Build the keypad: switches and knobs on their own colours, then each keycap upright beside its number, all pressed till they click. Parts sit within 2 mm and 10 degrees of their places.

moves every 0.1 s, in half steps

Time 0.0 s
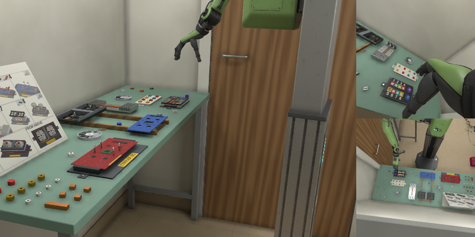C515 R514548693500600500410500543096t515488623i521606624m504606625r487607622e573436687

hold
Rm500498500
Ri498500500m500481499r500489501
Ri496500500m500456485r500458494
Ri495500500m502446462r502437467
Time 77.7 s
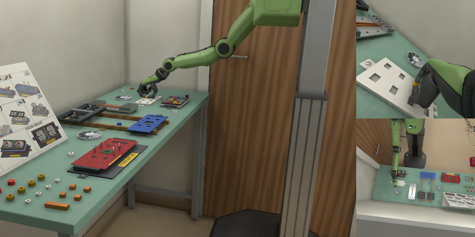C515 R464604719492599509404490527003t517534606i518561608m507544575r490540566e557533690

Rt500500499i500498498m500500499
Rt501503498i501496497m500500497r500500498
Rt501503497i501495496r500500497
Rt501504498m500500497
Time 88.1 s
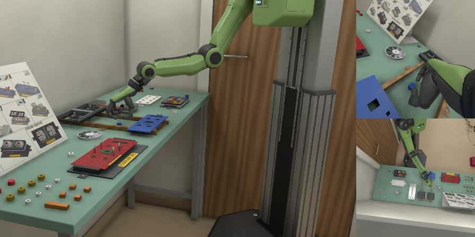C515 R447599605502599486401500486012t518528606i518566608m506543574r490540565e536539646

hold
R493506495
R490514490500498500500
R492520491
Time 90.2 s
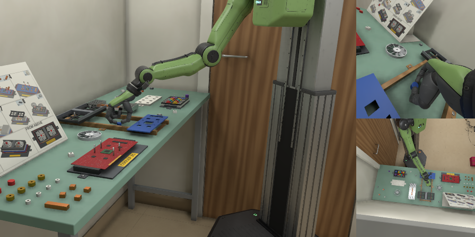C515 R445604604502599486401500485005t518532607i518560609m506543567r490541559e533537644

R498478500
R498458498m500500497r500501498
R498442498
R500434498
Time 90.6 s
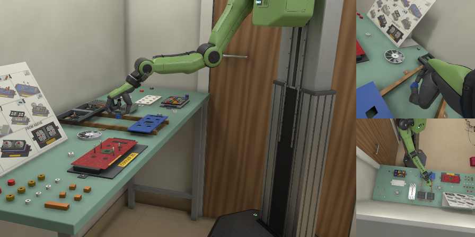C515 R445594604502599486401500485005t518532607i518560609m506543564r490542557e535538645

R502438500t500506497m500501499r500501499
R502448502
R502466502500498500500
R502484500
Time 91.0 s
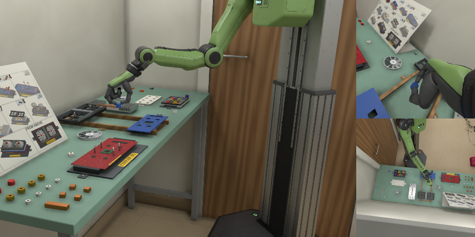C515 R445584604501599487401499485005t518532607i518560609m506544563r490543556e536538646

R502498498500500500500
hold
hold
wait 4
B500500496
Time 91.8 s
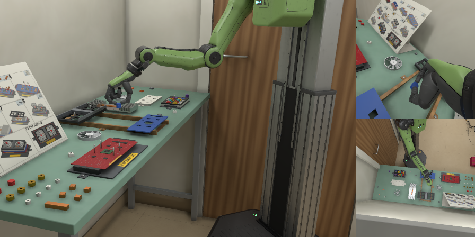C515 R445584604501599487401499485005t518532607i518560609m506544563r490543556e536538645

B500500484
B500500467
B500500451
R501498504 B500500440
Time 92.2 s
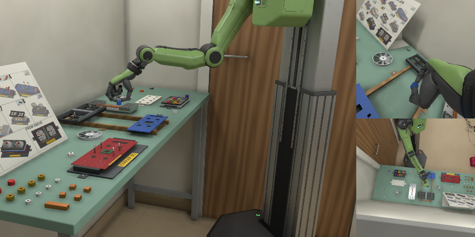C515 R444584618500599487400499493005t518532607i518560609m506544563r490543556e538538652

B500500435
R500500500 B500500436
B500500441
B500500452
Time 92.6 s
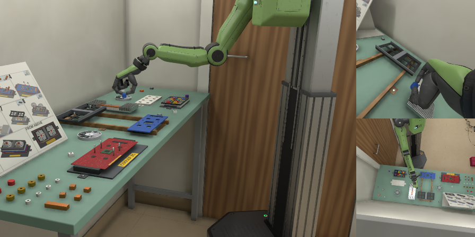C515 R445584647498599487401499511005t518532607i518560609m506544563r490543556e544538665

B500500466
R500500498 B500500484
R499500496
hold
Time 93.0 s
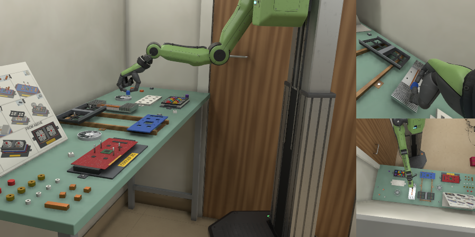C515 R448584661497599487402499519005t518532607i518560609m506544563r490543556e547538669

hold
hold
hold
R519500517498508500500
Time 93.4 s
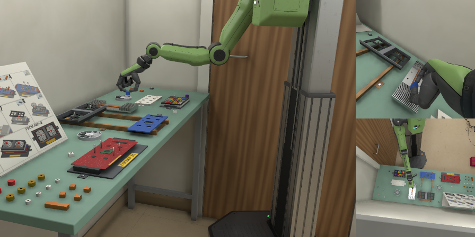C515 R447584660497599487402499519005t518532607i518560609m506544563r490543556e546538669

R543500535496516501500
R569500559494524501500
R589500576492532503500
R598504584493534505500
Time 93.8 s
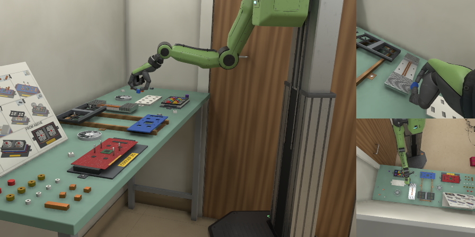C515 R461584672493598484407499536005t518532607i518560609m506544563r490543556e561544678

R601504586497532505500
R601506586499528504500
R600508584500526502500
R598512584502524500500
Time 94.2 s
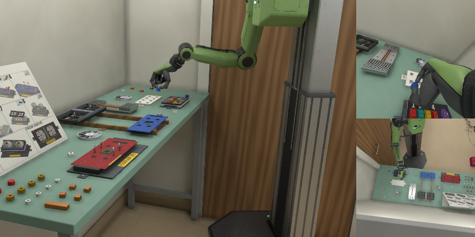C515 R483585690486598484417497556005t518532607i518560609m506544563r490543556e584544695

R598514584503522495500
R596520582505520493500
R586524574504516491500
R563528556503512493500
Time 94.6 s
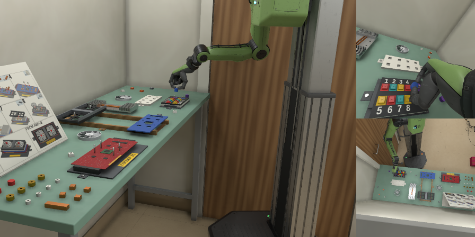C515 R504589708488599489426498567005t518532607i518560609m506544563r490543556e601534713

R537530534501508494500
R517520515
hold
hold
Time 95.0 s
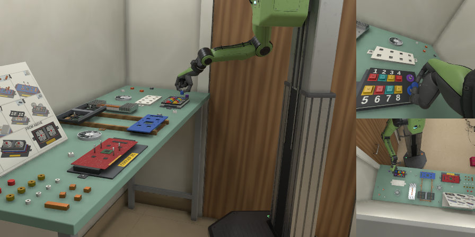C515 R510593713490599489429500570005t518532607i518560609m506544563r490543556e604532716

hold
R500506502
R503512504500498500500
R502510502
R502506500500498500500
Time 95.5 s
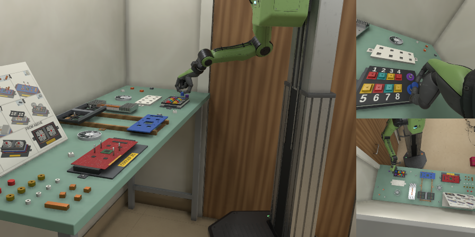C515 R510595713490599489428500569005t518532607i518560609m506544563r490543556e604532716

R500504500
R500504500
R498504500500498500500
R500504500
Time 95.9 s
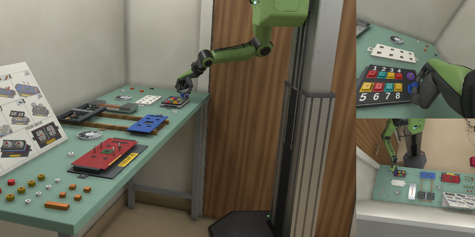C515 R510596713490599489427500569005t518532607i518560609m506544563r490543556e605532715

R500504500
hold
hold
R500500500
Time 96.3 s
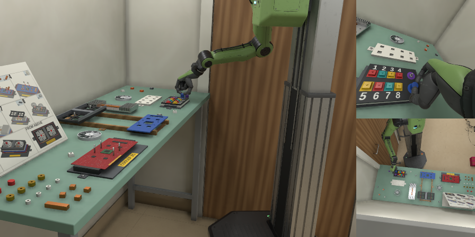C515 R510597713490599489427500568005t518532607i518560609m506544563r490543556e605532715

hold
hold
hold
hold
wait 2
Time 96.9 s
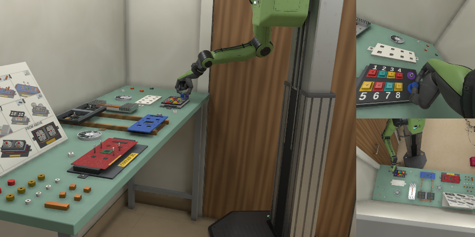C515 R510597713490599489427500568005t518532607i518560609m506544563r490543556e605532715

R500502502
hold
R498504500500498500500
R498506500
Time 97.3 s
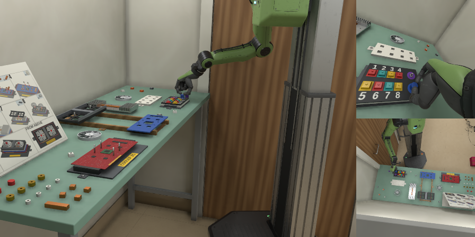C515 R510597713490599489426500568005t518532607i518560608m506544563r490543556e604532715

hold
Rt500504498i501495498m500501499
Rt500501499i500498499m500500499
Rt500499500i500501500m500499500
Rt500497500i500502500m500499501
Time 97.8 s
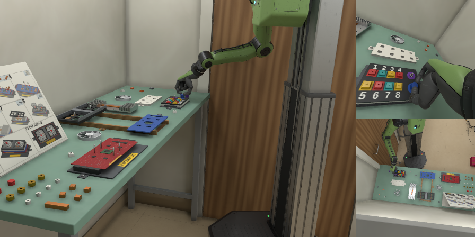C515 R510597713490599489426500568005t518532606i518560608m506544563r490543556e605532715

R500504500t500496501i500504500
Rt500497500
Rt500499500i500503500m500500503r500499503
Rm500500506r500499505
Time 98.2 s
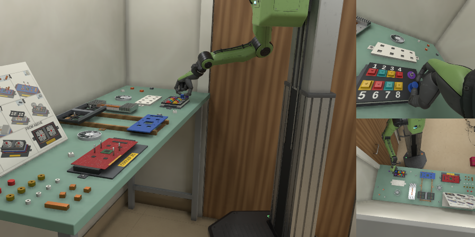C515 R510598714490599489426500568011t518528607i518564608m506544564r490543556e604533715

R500498500t499501500m500500506r500499505
R500492500m500500506r500499505
R500486500502500500500m500500505r500499504
R500488500r500499504
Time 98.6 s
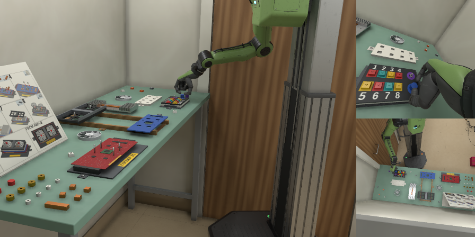C515 R510596714490599490426500568010t517529607i518565608m506544572r490541563e605532716

R500492498t500504500i500496500m500500502
R497496496t500505500i500495500
R495500495498502500500i500495500
R495500495i500497500
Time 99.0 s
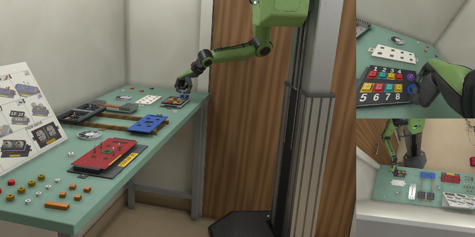C515 R509595713490599490426500568005t517533607i518562608m506543574r490541566e604532715

Rt500501500i500498500
hold
Rt501500499i501497499m500500499r500500499
Rt500501500i500496500m500501500r500499500
Rt500504500i501495500m500500501
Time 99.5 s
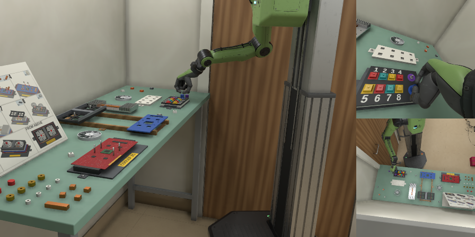C515 R509595713490599489427500568001t518534606i519558608m506543574r490541565e604533715

Ri501495500m500500501
Rt500503500i501495500
Rt500502500
Rt500503500
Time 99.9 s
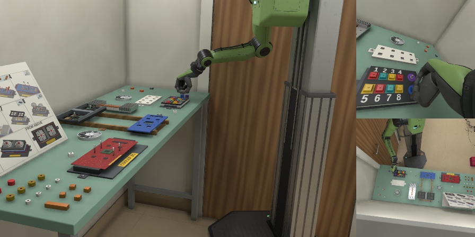C515 R509595713490599489427500568000t518538607i520552608m506543575r490540566e604533715

R500504500t500504500
R500508500498500500500t500500499i500499499
R500516500496500503500t500502498i500497498m500500498r500501499
R500524500495500505500m500500497r500501498
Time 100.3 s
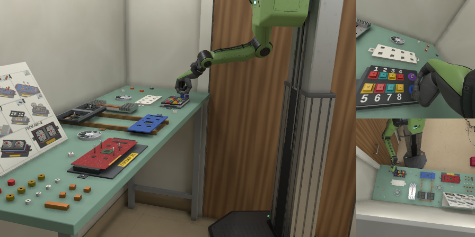C515 R509597713489599488427500568000t517539606i519551608m506544574r490540566e604533715

R502530500495500505500t501503499i501496498m500500497r500500497
R504536501494500501500t501505498i501495498m500500497r500500497
R503534504t501506499i501494499m500500497r500500497
R501530506t501505500m500500497r500500497
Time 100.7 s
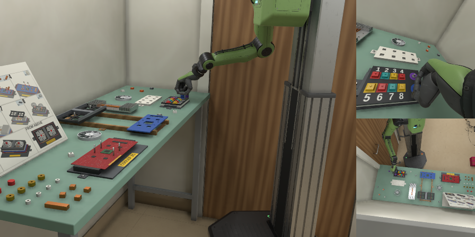C515 R509598712485598485426499568000t517541603i520552604m506544570r490541562e605533714

R501510506503502493500m500500497r500501497
R501490508508502490500
R501480508506502491500t501499500i499498500m500500501r500500501
R501474506506500497500t500493501i498508501m500500504r500499504
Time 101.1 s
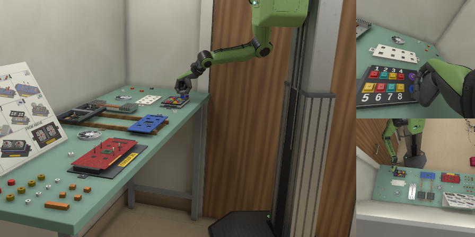C515 R509596712490599489427500568000t517540606i520550607m506544567r490541559e604533715

R503462506506500499500t500488501i497515501m500500506r500499506
R503454508506502501500t500488502i498514501m500500502r500500505
R503458508506502501500t500493501m500500502
R505468507t500498500m500500502
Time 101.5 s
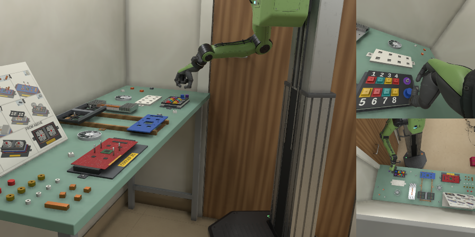C515 R510588714490599493427498569011t517528607i518565608m506544572r490540565e604529720

R502480502
hold
hold
hold
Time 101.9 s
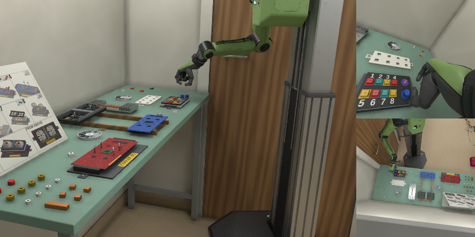C515 R510585714490599494428497569012t517528607i518566608m506543574r490541566e604528721

R484496489495502505500
R467494475490504510500
R460506471486504513500
R461516473486504513500
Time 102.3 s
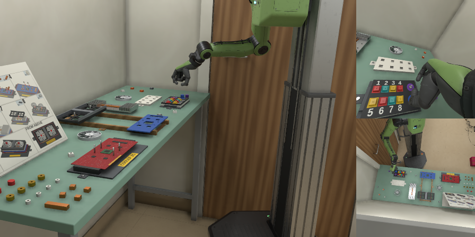C515 R504585710483598488429497571012t517528607i518567608m506543574r490541566e602532717

R476514482491502508500
hold
R500500500
hold
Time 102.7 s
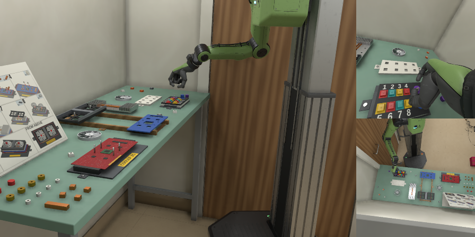C515 R501587708480597484430497572012t517528607i518567608m506543574r490541566e601534714

B500500499
B500500490
B500500476
R502500502 B500500468
